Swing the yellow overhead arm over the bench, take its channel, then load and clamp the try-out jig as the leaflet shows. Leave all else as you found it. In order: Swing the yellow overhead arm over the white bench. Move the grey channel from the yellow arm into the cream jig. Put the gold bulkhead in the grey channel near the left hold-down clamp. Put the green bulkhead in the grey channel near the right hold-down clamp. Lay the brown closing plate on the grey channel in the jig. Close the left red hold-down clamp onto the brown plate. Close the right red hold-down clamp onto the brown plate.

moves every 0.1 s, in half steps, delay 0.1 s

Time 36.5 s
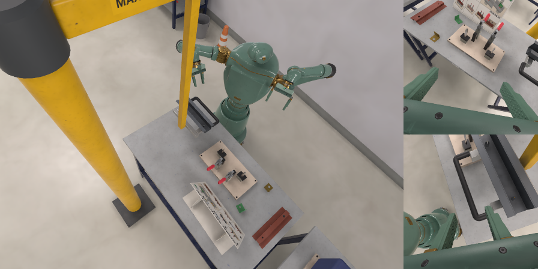C561 R535809501528584454415499447050e500804583 L654790460467572440410495544110e740761517

B530520521
B529520520
B528519519
B526517518
B524515516
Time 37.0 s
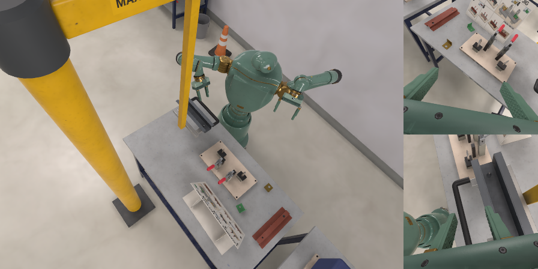C561 R543809475531584456420499441050e502804555 L665791443471572437407495537110e747761507

B521514514
B517512512
B514509510
B511507508
B508505505
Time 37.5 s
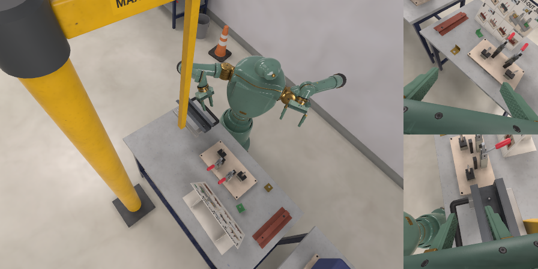C561 R548808462533584457422499437050e504804538 L672791435474572436406495533110e750761501

hold
hold
hold
hold
R496500500
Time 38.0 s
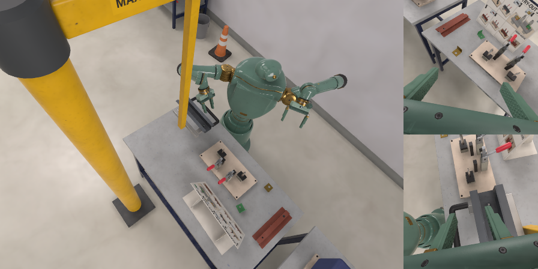C561 R549808460533584457422499437050e505804537 L672790434474572436406495533110e751761500

R487502500501498502500e499492510
R471504502504498503500e500480521 Le500500500
R459506504e501478531
R449506507e501480538
R446506509e501482536
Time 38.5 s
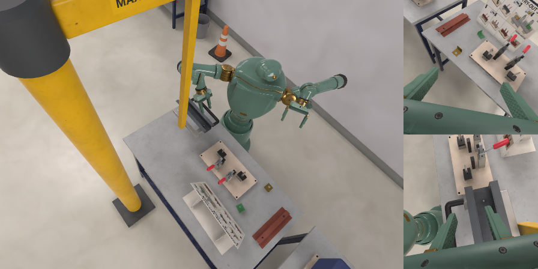C561 R542810460532585459423499436050e505800543 L672791433474572436406495533110e751761500

R447506511501502497500e502482538
R454506512e501492531
R465504508499502498500e501496522
R482502505e500498513
hold
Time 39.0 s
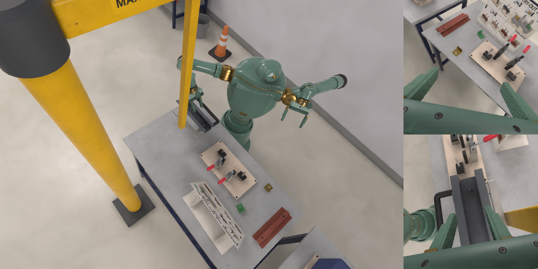C561 R530811463533585459422500437050e505797550 L672790433474572436406495533110e751761500

hold
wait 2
R500500500
hold
R499500498
hold
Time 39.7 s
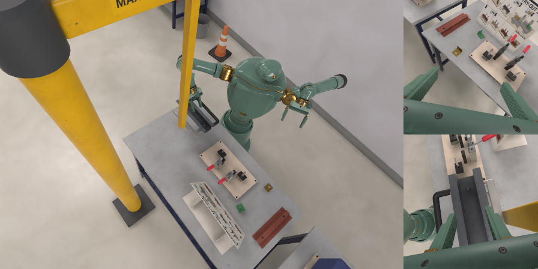C561 R530811463533585459422500437050e505797550 L672790433474572436406495533110e751761500

hold
hold
R505524504499500498540
R506550506499498498540
R503558505500498500540
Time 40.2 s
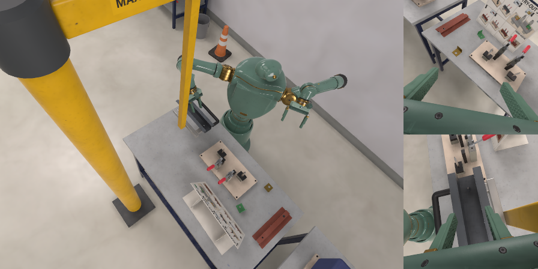C561 R530817463534585459423500437080e504800552 L672790433474572436406495533110e751761500

R502552504500500500530
R504544503
R504538503
R501530502
R498526501
